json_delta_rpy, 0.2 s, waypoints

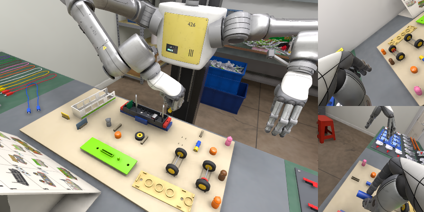R 480 127 150, -25 1 -97, 1 100 0, 1, tips 16 37 134, 17 63 135, 7 48 71, -11 45 63. L 412 436 185, 0 0 -100, -100 1 0, 104, tips 9 10 133, 25 -112 135, 6 -113 135, -11 -113 131. Base. Camera 943 293 505, -73 -35 -59, -47 88 6

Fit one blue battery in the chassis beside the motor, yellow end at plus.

{"right": {"position": {"x": -11.8, "y": -59.6, "z": 11.2}, "rotation": {"roll": -0.2, "pitch": 0.5, "yaw": 0.1}, "grip": 0.00, "thumb": {"thumb_x": 1.0, "thumb_y": 11.0, "thumb_z": -3.0}, "index": {"index_x": 2.0, "index_y": -10.0, "index_z": -3.0}, "middle": {"middle_x": 0.0, "middle_y": 1.0, "middle_z": -2.0}, "ring": {"ring_x": 0.0, "ring_y": 1.0, "ring_z": -1.8}}, "left": {"position": {"x": 0.2, "y": -0.2, "z": 0.1}, "middle": {"middle_x": 0.0, "middle_y": 0.1, "middle_z": 0.0}}, "base": {"forward": 0.1, "left": 0.0, "turn_left": 0.0}}
